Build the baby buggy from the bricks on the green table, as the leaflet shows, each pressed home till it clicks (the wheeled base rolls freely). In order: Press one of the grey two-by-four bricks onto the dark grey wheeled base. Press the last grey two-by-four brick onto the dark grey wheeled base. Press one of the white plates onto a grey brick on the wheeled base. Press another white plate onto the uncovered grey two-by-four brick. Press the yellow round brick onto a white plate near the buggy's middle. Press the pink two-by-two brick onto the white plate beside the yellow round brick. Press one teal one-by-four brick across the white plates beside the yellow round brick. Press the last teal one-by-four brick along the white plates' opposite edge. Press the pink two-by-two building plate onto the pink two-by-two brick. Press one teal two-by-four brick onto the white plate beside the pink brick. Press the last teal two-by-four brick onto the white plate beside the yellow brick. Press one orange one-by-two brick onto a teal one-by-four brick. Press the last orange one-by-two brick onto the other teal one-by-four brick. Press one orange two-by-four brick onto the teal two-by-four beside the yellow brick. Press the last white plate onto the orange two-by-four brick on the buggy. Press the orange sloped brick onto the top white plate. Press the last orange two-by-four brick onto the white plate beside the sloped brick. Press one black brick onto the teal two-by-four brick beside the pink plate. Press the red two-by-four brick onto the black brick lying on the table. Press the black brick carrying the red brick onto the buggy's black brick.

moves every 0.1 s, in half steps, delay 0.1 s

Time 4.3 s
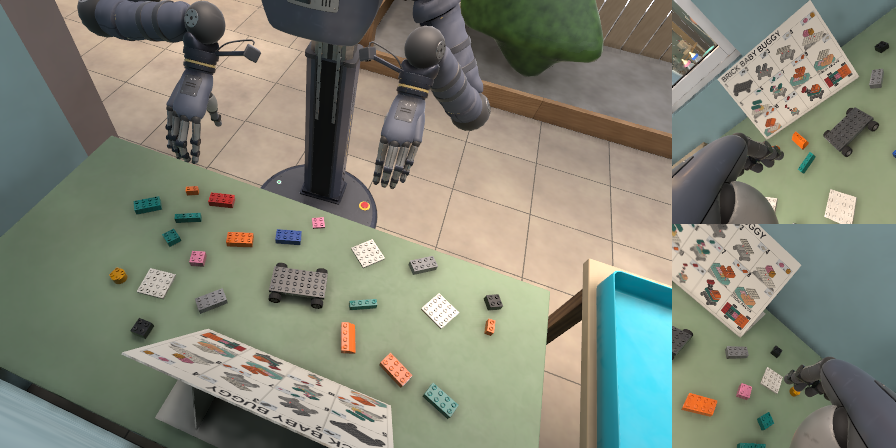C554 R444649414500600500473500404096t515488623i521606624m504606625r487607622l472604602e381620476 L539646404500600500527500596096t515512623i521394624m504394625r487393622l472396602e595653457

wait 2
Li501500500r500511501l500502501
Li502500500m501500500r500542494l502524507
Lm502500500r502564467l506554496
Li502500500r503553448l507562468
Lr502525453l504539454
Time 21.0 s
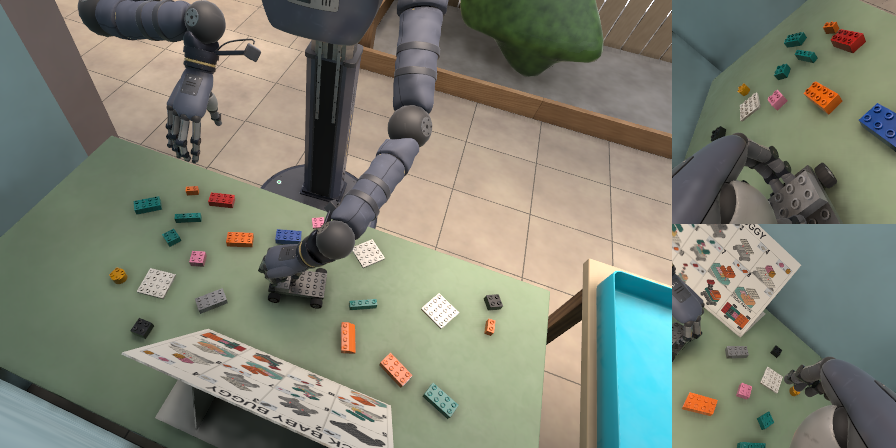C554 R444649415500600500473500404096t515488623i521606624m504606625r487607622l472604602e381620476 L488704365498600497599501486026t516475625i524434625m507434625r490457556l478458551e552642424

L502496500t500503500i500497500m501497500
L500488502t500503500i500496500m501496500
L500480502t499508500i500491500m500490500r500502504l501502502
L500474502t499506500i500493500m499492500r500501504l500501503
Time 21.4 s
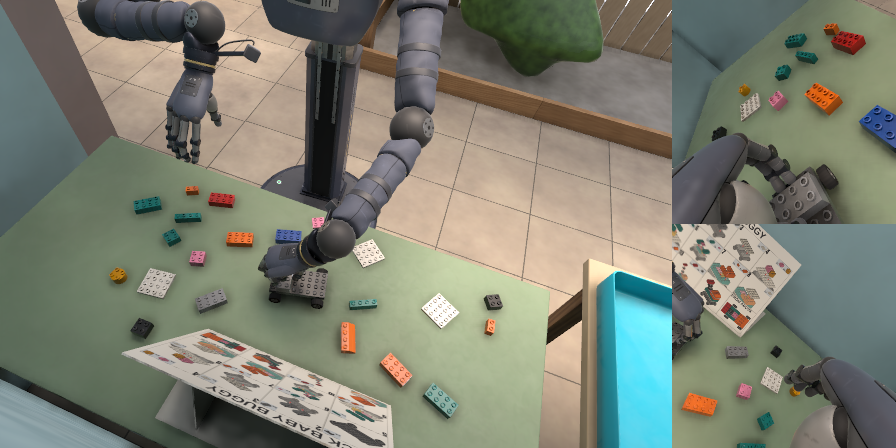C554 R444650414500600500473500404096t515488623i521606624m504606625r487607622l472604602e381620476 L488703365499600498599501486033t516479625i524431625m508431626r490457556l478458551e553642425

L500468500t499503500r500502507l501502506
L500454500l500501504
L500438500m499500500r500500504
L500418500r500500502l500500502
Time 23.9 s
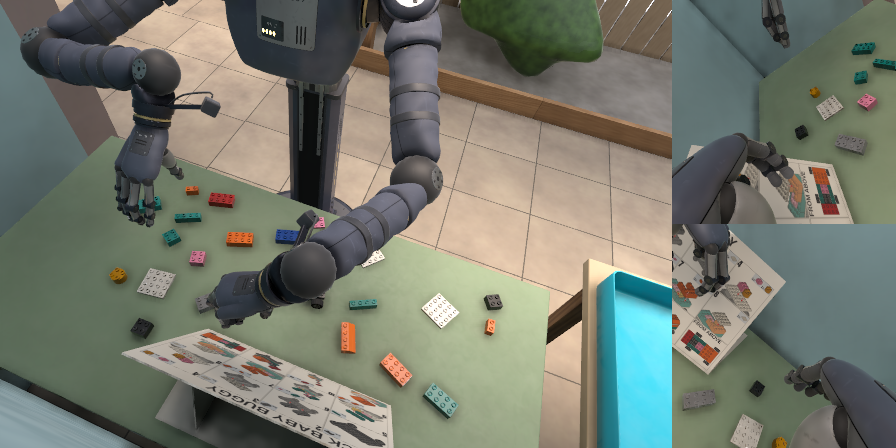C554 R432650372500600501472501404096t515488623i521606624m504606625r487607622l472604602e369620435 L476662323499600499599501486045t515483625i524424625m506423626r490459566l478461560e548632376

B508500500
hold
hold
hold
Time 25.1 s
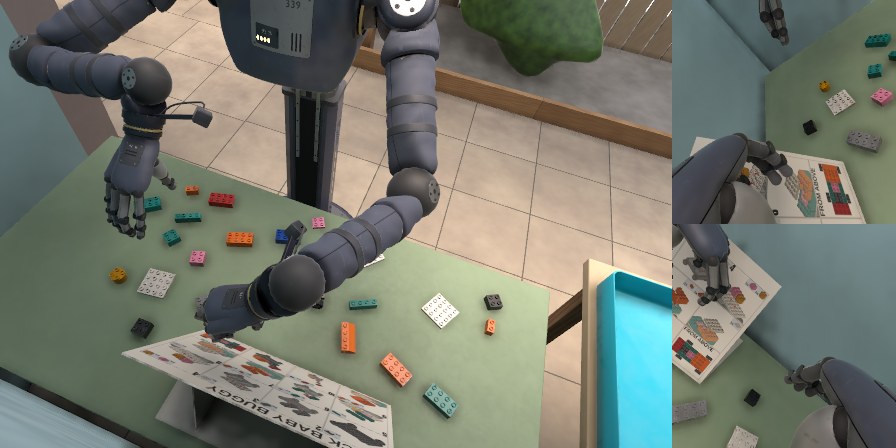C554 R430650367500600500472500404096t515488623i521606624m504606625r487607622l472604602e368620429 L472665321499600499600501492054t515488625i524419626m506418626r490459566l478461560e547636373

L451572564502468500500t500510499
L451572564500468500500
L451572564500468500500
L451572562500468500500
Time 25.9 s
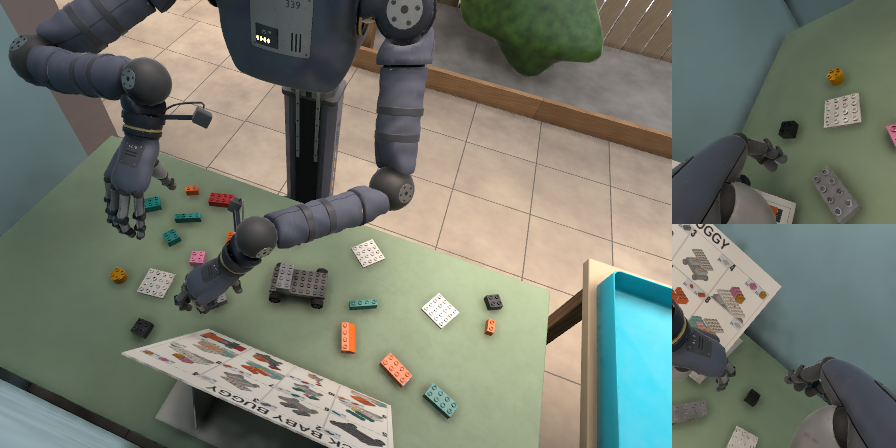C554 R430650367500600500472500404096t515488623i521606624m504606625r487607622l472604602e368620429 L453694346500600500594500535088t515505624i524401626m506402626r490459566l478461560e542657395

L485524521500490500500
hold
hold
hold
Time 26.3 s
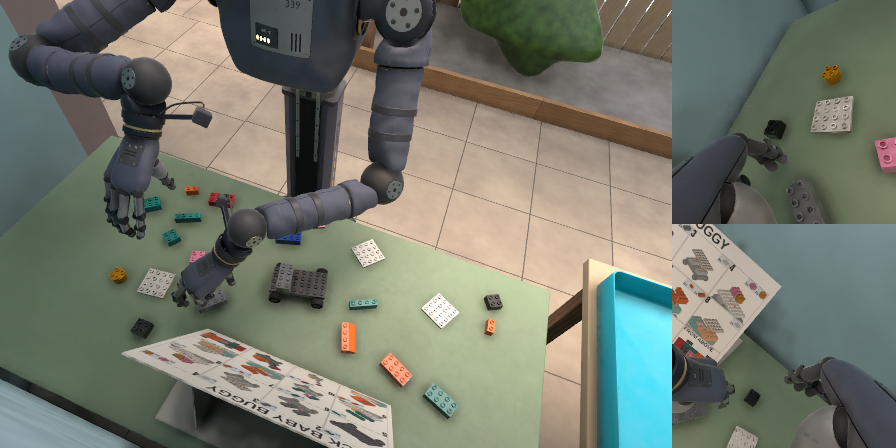C554 R430650367500600500472500404096t515488623i521606624m504606625r487607622l472604602e368620429 L448702353500600500589500546088t515505624i524401626m506402626r490459566l478461560e539661401

L500520498t500494500i500504500m500504500
L499538496
L500546498i500504500m500504500
L500540498t500495500i500504500m500504500
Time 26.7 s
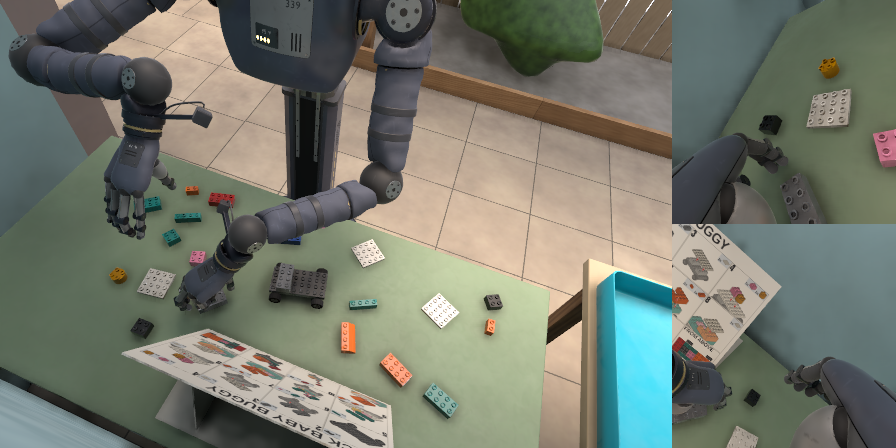C554 R430650367500600500472500404096t515488623i521606624m504606625r487607622l472604602e368620429 L448707352500600500589500546079t515500624i523405626m506405626r490459566l478461560e539661402

L500528500t500495500i500504500m500504500
L502512502t500495500i500504500m500505500
L502504500t500495500i500504500m500505500
Lt500495500i500504500m500505500
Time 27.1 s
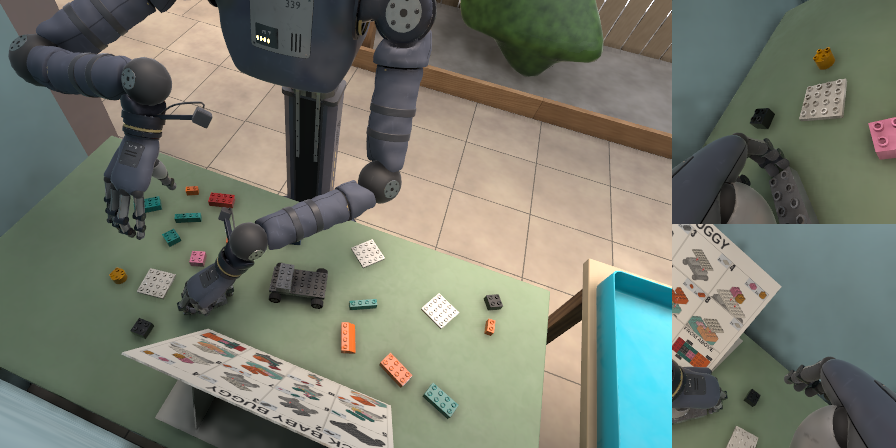C554 R430650367500600500472500404096t515488623i521606624m504606625r487607622l472604602e368620429 L448712352500600500589500546069t515494624i523410626m506410626r490459566l478461560e538662403

L500500500t500495500i500504500m500505500
Lt500495500i500504500m500505500
Lt500501500i500504500m500501500
Lt500501500i500504500
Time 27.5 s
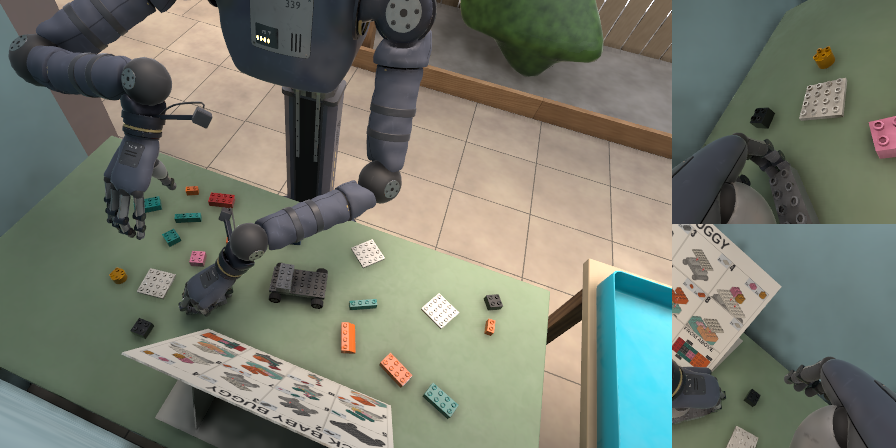C554 R430650367500600500472500404096t515488623i521606624m504606625r487607622l472604602e368620429 L448712352500600500589500546061t515491624i523414626m506415626r490459566l478461560e538662403

Lt500495500i500501500m500502499
Lt501485499i500503500m500506499r500500497l501500498
Lt501477497i500507499m500510498
Li499509499r500500497l501500497
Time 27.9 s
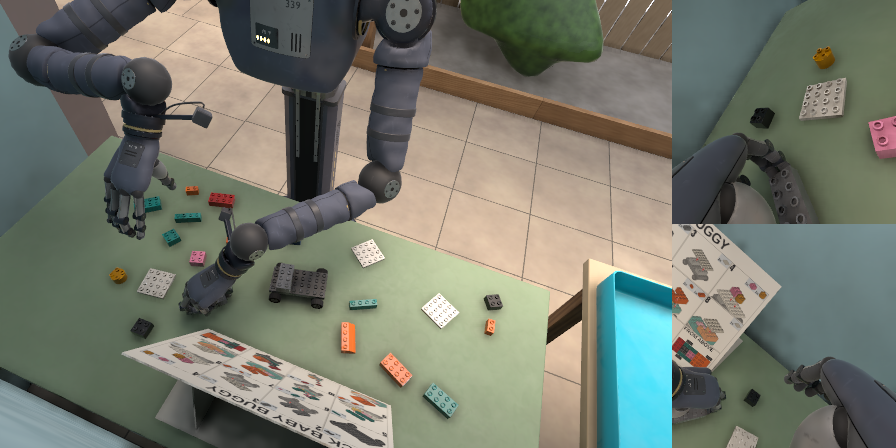C554 R430650367500600500472500404096t515488623i521606624m504606625r487607622l472604602e368620429 L448712352500600500589500546060t515490624i524415626m506415625r490459566l479461559e538662403

L500496500t501479497i499511499m500512498r500500497l501500497
L500472500r500500497
L504448499498498500500r500500497l500500498
L521438503498484500500r500500497l500500498
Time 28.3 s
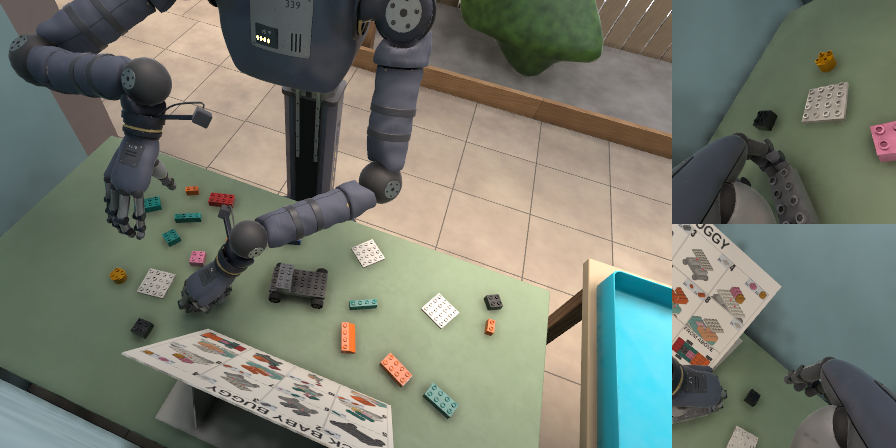C554 R430650367500600500472500404096t515488623i521606624m504606625r487607622l472604602e368620429 L448708352500600500589500546058t515489624i523415625m506415625r490459561l479461556e538661402

L540440510500472500500e532506513
L559452513502466500500r500499497l500499498
L571466513500464500500
L577478516500462500500
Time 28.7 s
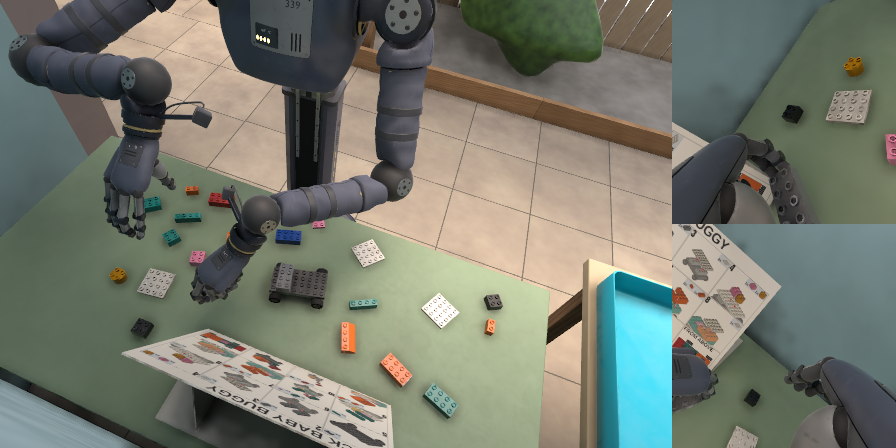C554 R430650367500600500472500404096t515488623i521606624m504606625r487607622l472604602e368620429 L458697354500600500578500563058t515489624i523415625m506415625r490459558l479460553e545663405

L577484516500462500500r500499498l500499498
L577490516502464500500
L579492516502464498500
L580494518500464498500r499499499
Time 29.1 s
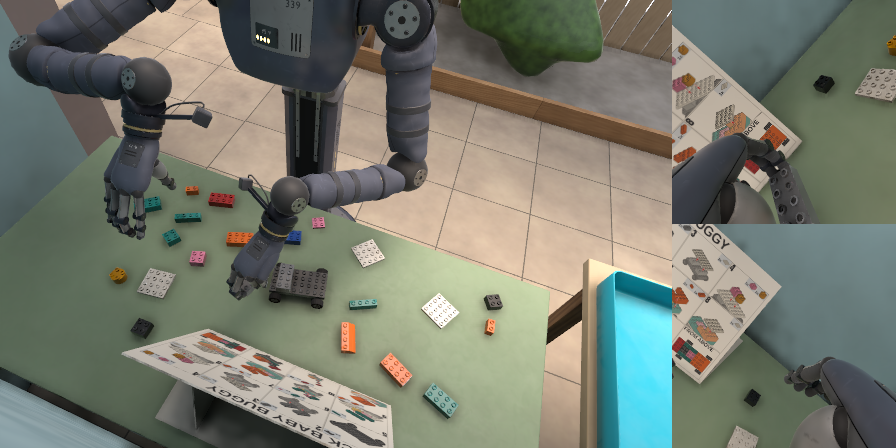C554 R430650367500600500472500404096t515488623i521606624m504606625r487607622l472604602e368620429 L474694357499600500558500582058t515489624i523415625m506415625r490458556l478459551e555665416

L580496518500464498500
L579498516500464498500
L579500516500462500500
L579510516502462500500
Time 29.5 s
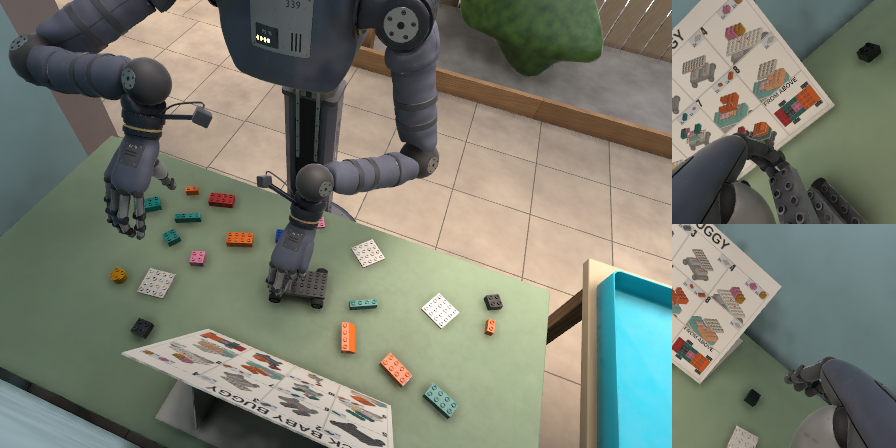C554 R430650367500600500472500404096t515488623i521606624m504606625r487607622l472604602e368620429 L490693360500600500537500593058t515489624i523415625m506415625r489457556l478459551e563666427

L573520515502466498500
L548534511500476498500e520496537
L521542505500486498500e508498523
L506530501500494500500
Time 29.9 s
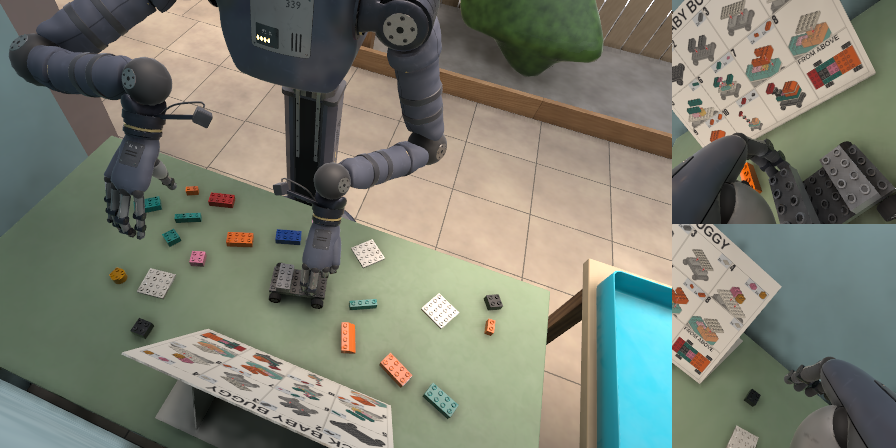C554 R430650367500600500472500404096t515488623i521606624m504606625r487607622l472604602e368620429 L505698364500600500512500599058t515489624i523415625m506415625r489457556l478459551e569665438

L500510500500498500500
hold
hold
L500506500
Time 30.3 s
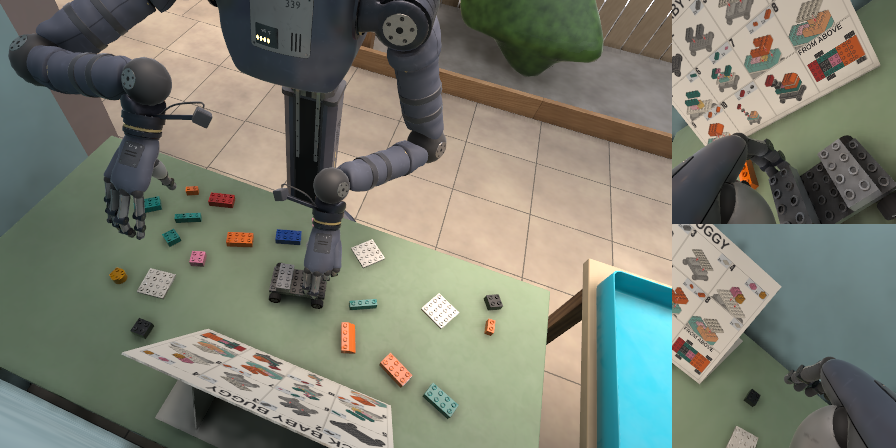C554 R430650367500600500472500404096t515488623i521606624m504606625r487607622l472604602e368620429 L505700364500600500510500599058t515489624i523415625m506415625r489457556l478459551e569665439

L500512500500502500500
L500512500
L500508500
L500508500
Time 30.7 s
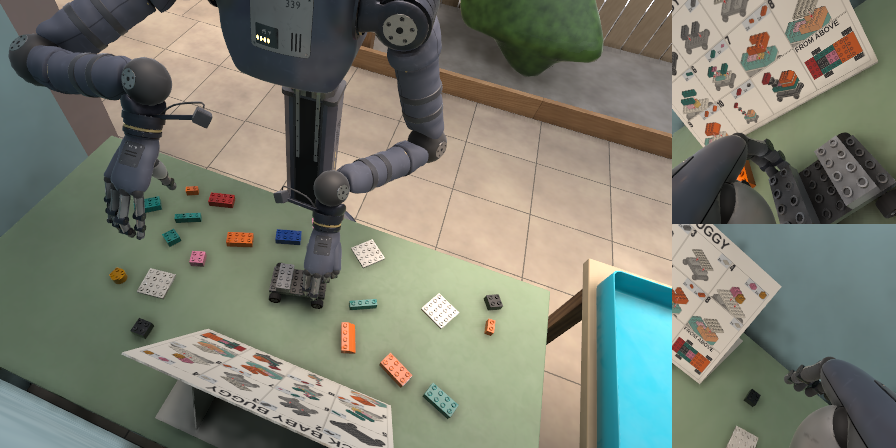C554 R430650367500600500472500404096t515488623i521606624m504606625r487607622l472604602e368620429 L505703363500600500511500599058t515489624i523415625m506415625r489457556l478459551e569665439

L500510500
L500508500
hold
hold
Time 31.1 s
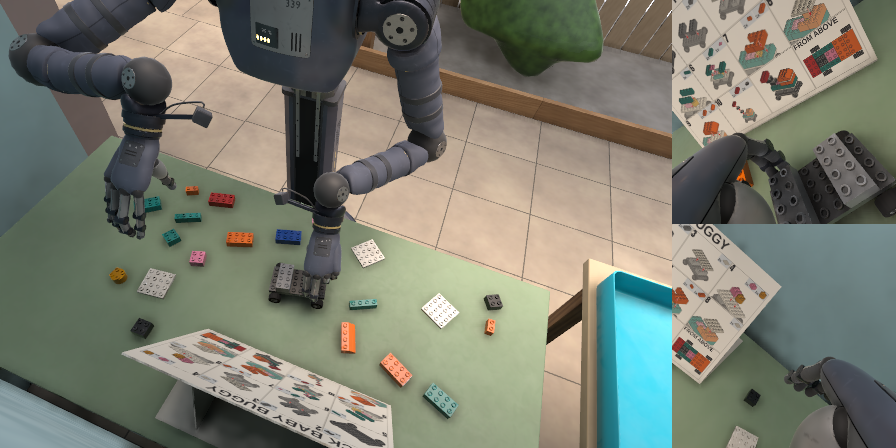C554 R430649367500600500472500404096t515488623i521606624m504606625r487607622l472604602e368620429 L505704363500600500511500599058t515489624i523415625m506416625r489457556l478459551e569665440

hold
L500506500t502468494i499516499m499517497
Lt503458489i499521498m499522495
L500508500t503457488
L500510500t503456487i499522497m500523494
L500514502
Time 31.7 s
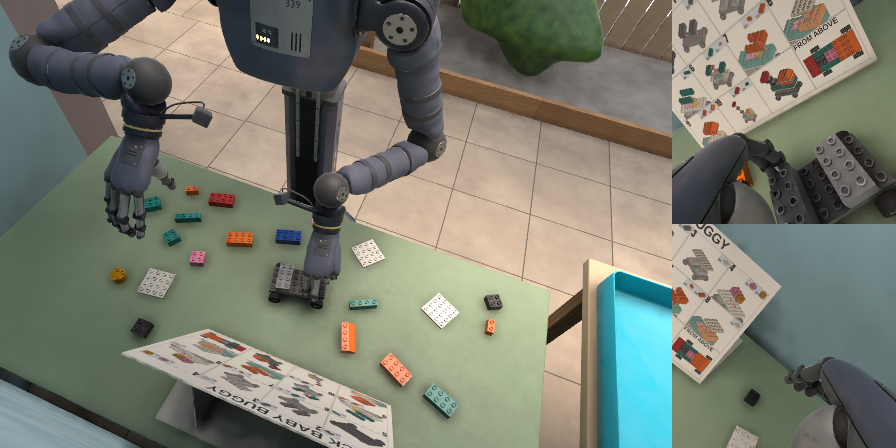C554 R430649367500600500472500404096t515488623i521606624m504606625r487607622l472604602e368620429 L505704363500600500511500599057t515489624i524416625m506416625r489457556l478459551e569665440

L502516500
L502520500
L502522500
L502526502
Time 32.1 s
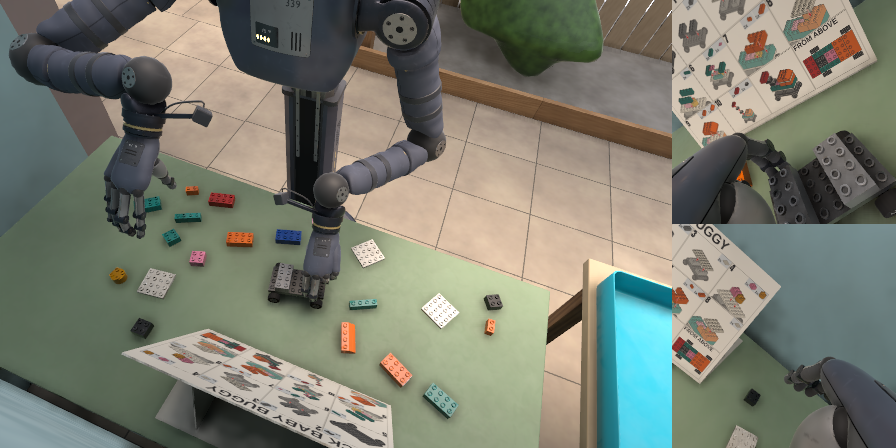C554 R430649368500600500472500404096t515488623i521606624m504606625r487607622l472604602e368620429 L505704363500600499511501599057t515489624i524416625m507417625r489457556l478459551e569665440

L504526501
L504524501
hold
hold
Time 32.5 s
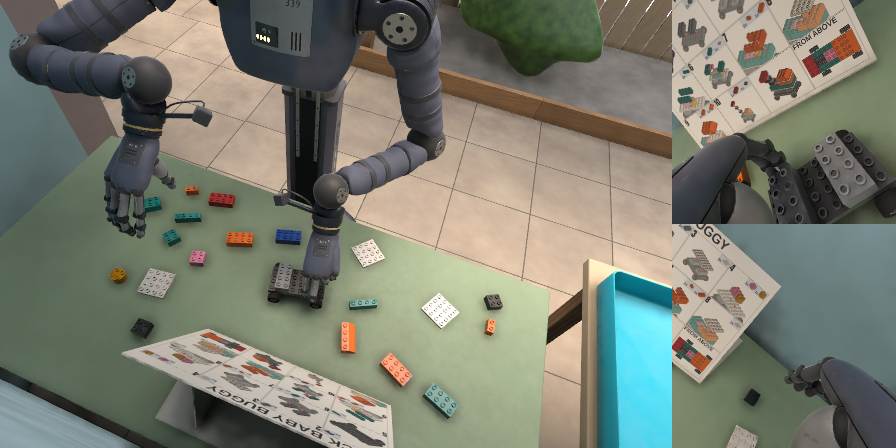C554 R430649368500600500472500404096t515488623i521606624m504606625r487607622l472604602e368620429 L504705363499600499511501599057t515489624i524417625m507417625r489457556l478459551e569665440

L504510501t501476496i499511499m500512498
L504498501t500499500i500500501m500501500
L502496502t500502500i500499500m500499500
L500494502t500503500i500498500m500498500
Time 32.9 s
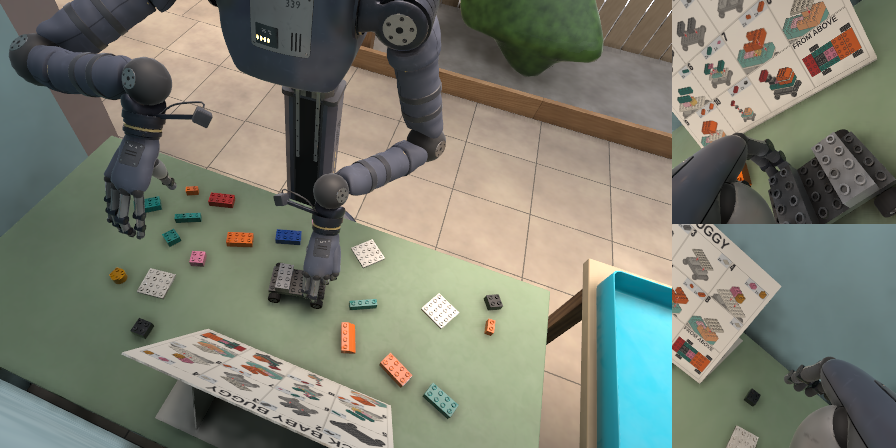C554 R430650368500600500472500404096t515488623i521606624m504606625r487607622l472604602e368620429 L505705363500600500511500599058t515489624i524416625m507416625r489457556l478459551e569665440

L500486502t500503500i500497500m500497500
L500478500t500509500i500492500m500492500r500501502l500501501
L500474498t500509500i500491500m500491500r501503503l501503503
L500472498t500506500i500496500m500495500r500502506l501502505
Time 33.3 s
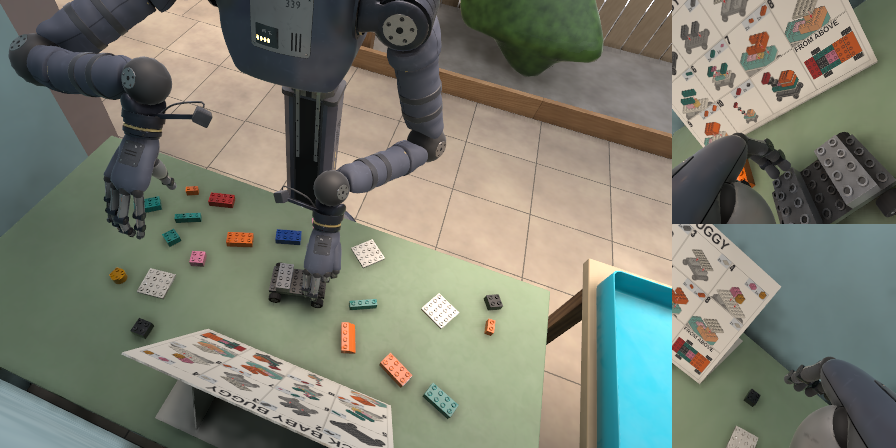C554 R430649367500600500472500404096t515488623i521606624m504606625r487607622l472604602e368620429 L505703364500600500511500599065t515493624i524413626m507413625r489457556l478459551e569665440

L500480500t500501500m499500500r500501504
Lm500502500r500500503
Lt500499500m500501500r500500502l500500502
Lt500499500r500500502
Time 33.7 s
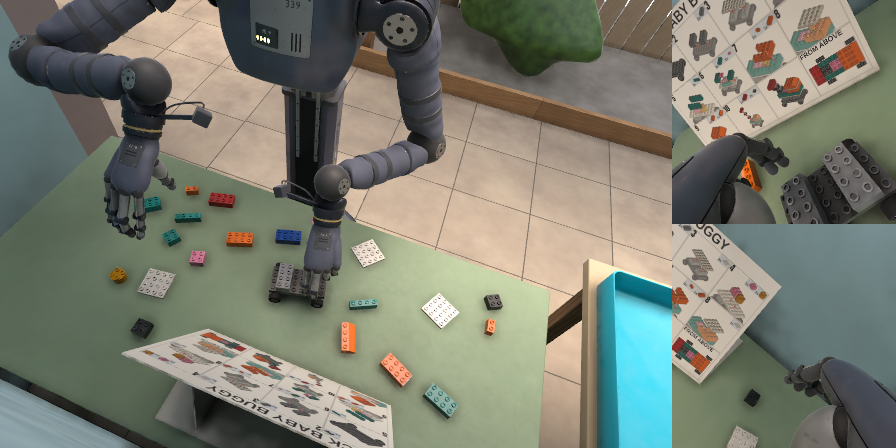C554 R430649367500600500472500404096t515488623i521606624m504606625r487607622l472604602e368620429 L505698364500600500511500599077t515500624i524407626m506407625r490460562l479461556e569665439

Lr500500502l500500502
Lt500501500i499498500m499506499r500500502
Lt500505500i496494500m498526491
Lt500510500i493490499m499541473r500500502l500500501
Lt500511499i493490498m500540460l501500501
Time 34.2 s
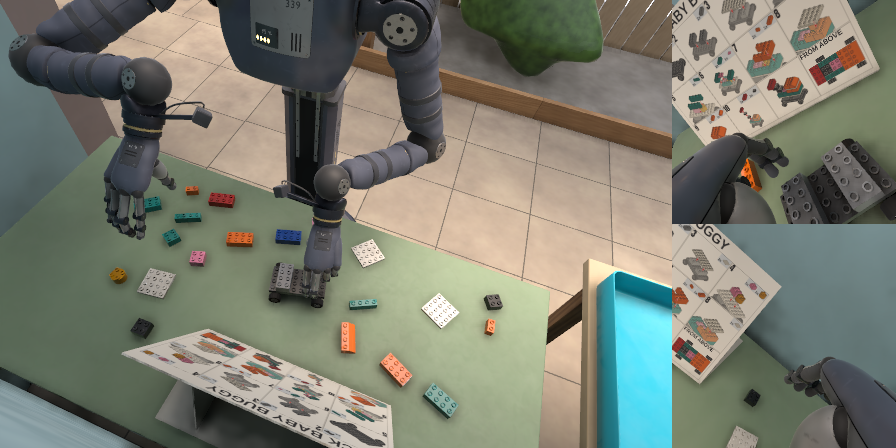C554 R430650367500600500472500404096t515488623i521606624m504606625r487607622l472604602e368620429 L505698364500600500511500599076t515499624i524406626m506411624r490460564l478461558e569665439

Lt500508499i497493499m499524462l501500501
Lt500504499m500510478
Li497499499
Lm501500494
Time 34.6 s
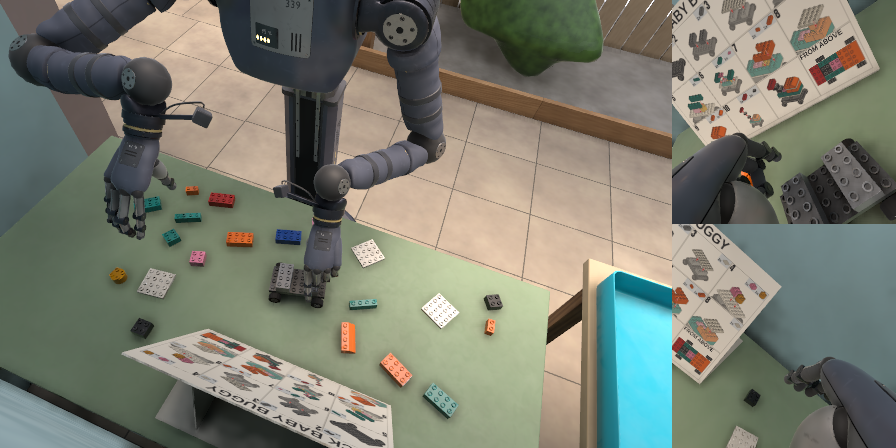C554 R430650367500600500472500404096t515488623i521606624m504606625r487607622l472604602e368620429 L505698364500600500511500599071t515512623i518394624m505456580r490460566l479461559e569665439

L504498499t500496501i498503501
L518484497500492500500t500489501i499509500
L538474494500484500500t500489501i500511500m500500499
L564480492500478500500t500490500e528490510
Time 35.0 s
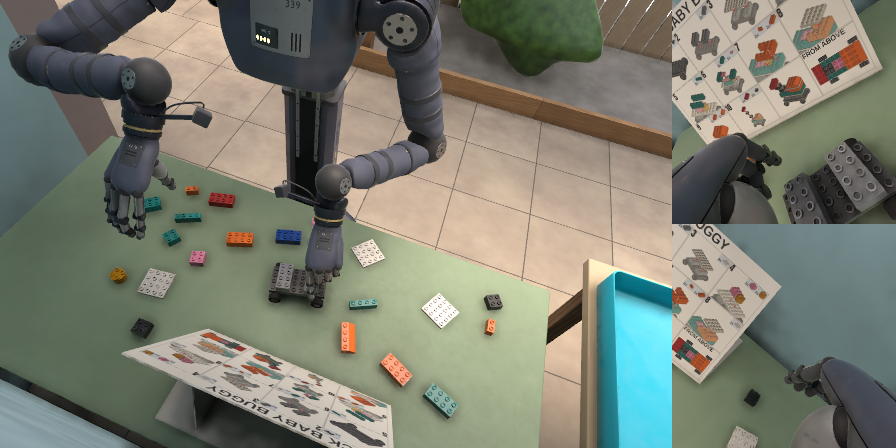C554 R430650367500600500472500404096t515488623i521606624m504606625r487607622l472604602e368620429 L507697363500600500509500600064t515508624i515401626m506456574r490460566l479461559e569665439

L590496490500472500500t500488501i500509501m500500499r500500499e539484518
L601506486500470500500t500497500i500501499m500501500r500500501e541480526
L601510486500468500500t500499499i500500499m500500501e535480529
L601512486500468500500t500502499m500500501
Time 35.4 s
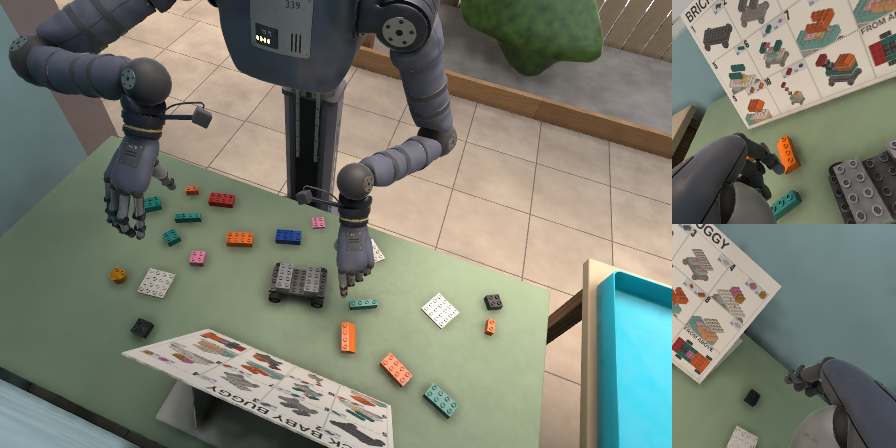C554 R430650367500600500472500404096t515488623i521606624m504606625r487607622l472604602e368620429 L524695361500600500489500599045t515495625i515413626m506456574r490460566l479461559e576662443

L601512488500470498500
L601512486500470498500
L599514486500468500500r500500499
L601514488500468500500
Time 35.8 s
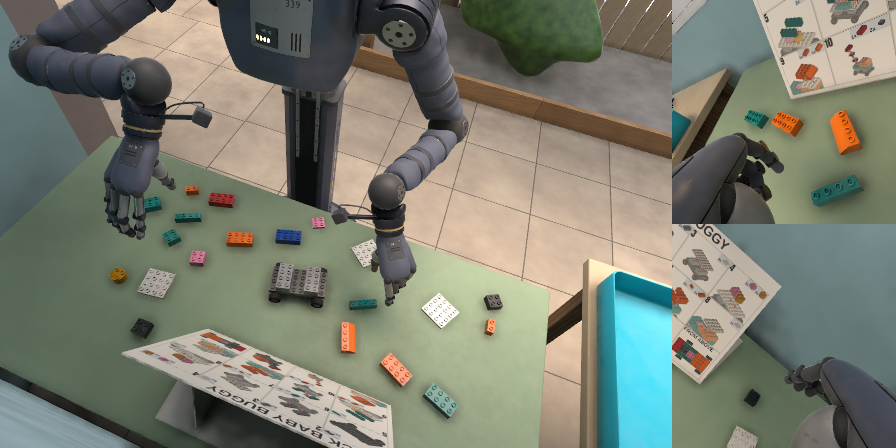C554 R430650367500600500472500404096t515488623i521606624m504606625r487607622l472604602e368620429 L545697358500600500467500594048t515496624i515410624m506456575r490460567l479461559e582658449

L601512488500470498500e518488509
L599512486500470498500e517488503
L597512487500470498500e512492500
L581510489500474500500
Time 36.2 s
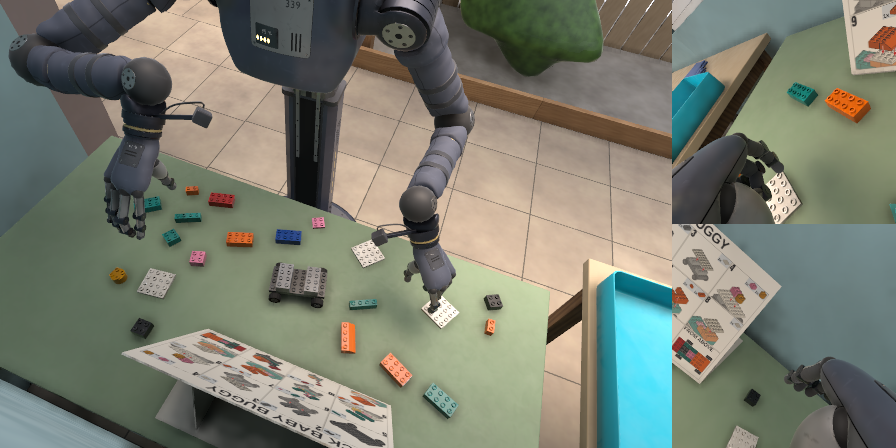C554 R430650367500600500472500404096t515488623i521606624m504606625r487607622l472604602e368620429 L567700355500600500446500584048t515497624i515410624m506456575r490460566l479461559e586656451

L560508493500482500500
L532504495500490498500
L510500498500496498500
hold
